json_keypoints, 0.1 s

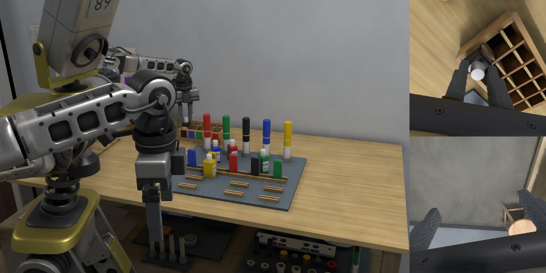R 301 -364 1127, 0 0 -100, 0 100 0, 110. L 230 680 911, 1 0 -100, 94 35 0, 26. Base. Camera 423 -987 1524, -7 92 -38, 100 6 -4
{"right": {"points": [301.3, -363.9, 1247.4, 301.4, -428.9, 1127.4, 301.3, -298.9, 1127.5]}, "left": {"points": [229.7, 680.2, 1031.4, 251.8, 687.8, 911.5, 209.0, 671.7, 911.3]}, "base": [0.0, 0.0, 0.000]}

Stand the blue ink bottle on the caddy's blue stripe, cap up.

{"left": {"points": [230.3, 679.3, 1045.4, 252.5, 686.8, 925.5, 209.5, 671.1, 925.3]}, "base": [-0.2, 0.0, 0.000]}
